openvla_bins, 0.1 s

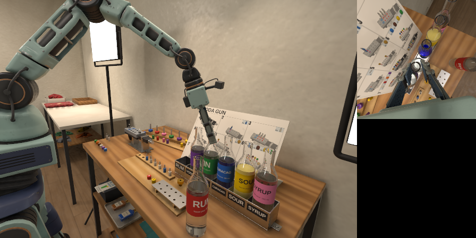R 118 61 637, 34 92 19, -11 24 -96, 29. Base. Camera 422, 1 -97 -24

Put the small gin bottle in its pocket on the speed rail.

128 128 128 128 128 128 92 128 128 128
